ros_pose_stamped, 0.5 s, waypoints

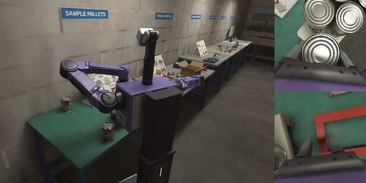R 465 -364 82, 39 11 -91, 28 -96 0, 50. L 325 -10 286, 35 -29 -89, -64 -77 0, 89. Base. Camera -713 585 847, 75 -51 -42, -54 -84 6
right_pose: {position: {x: 0.4647, y: -0.3637, z: 0.0818}, orientation: {x: -0.968, y: -0.138, z: -0.207, w: 0.029}}
right_gripper: {position: 0.0500}
left_pose: {position: {x: 0.3249, y: -0.0101, z: 0.2859}, orientation: {x: 0.914, y: -0.332, z: 0.220, w: 0.078}}
left_gripper: {position: 0.0894}
base: {forward: 0.0000, left: 0.0000, turn_left: 0.000}

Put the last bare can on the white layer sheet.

right_pose: {position: {x: 0.4644, y: -0.3631, z: 0.0823}, orientation: {x: -0.968, y: -0.139, z: -0.207, w: 0.029}}
left_pose: {position: {x: 0.3142, y: -0.0332, z: 0.2854}, orientation: {x: 0.911, y: -0.339, z: 0.221, w: 0.083}}
left_gripper: {position: 0.0793}
